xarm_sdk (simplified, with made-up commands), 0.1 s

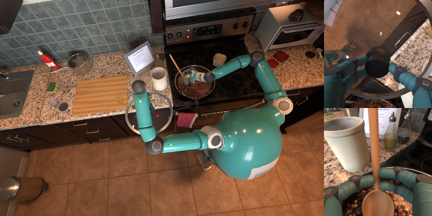R 597 149 112, 72 52 -46, 59 -81 1, 5, tips 0 -13 129, 12 9 131, -12 9 130. L 377 499 243, -1 -1 -100, 93 37 -1, 33, tips 0 26 145, 12 -24 146, -12 -24 146. Base. Camera -85 507 1124, 43 -9 -90, -37 -93 -8
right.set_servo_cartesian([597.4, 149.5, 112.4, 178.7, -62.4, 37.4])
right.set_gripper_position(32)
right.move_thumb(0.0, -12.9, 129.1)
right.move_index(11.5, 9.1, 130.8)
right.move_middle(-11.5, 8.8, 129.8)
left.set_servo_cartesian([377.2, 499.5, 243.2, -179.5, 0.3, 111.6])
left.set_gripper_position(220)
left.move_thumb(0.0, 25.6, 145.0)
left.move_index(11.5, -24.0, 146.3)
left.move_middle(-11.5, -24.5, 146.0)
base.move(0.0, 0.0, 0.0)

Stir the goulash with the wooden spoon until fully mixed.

right.set_servo_cartesian([631.3, 180.7, 131.5, 178.8, -62.9, 39.4])
right.set_gripper_position(0)
right.move_thumb(0.0, 4.3, 116.8)
right.move_index(11.5, -5.7, 121.5)
right.move_middle(-11.5, -5.2, 120.9)
left.set_servo_cartesian([376.8, 499.0, 245.7, -179.5, 0.4, 111.6])
left.set_gripper_position(120)
left.move_thumb(0.0, -3.9, 132.8)
left.move_index(11.5, -0.4, 137.3)
left.move_middle(-11.5, 1.0, 135.4)
base.move(-0.1, 0.0, 0.0)
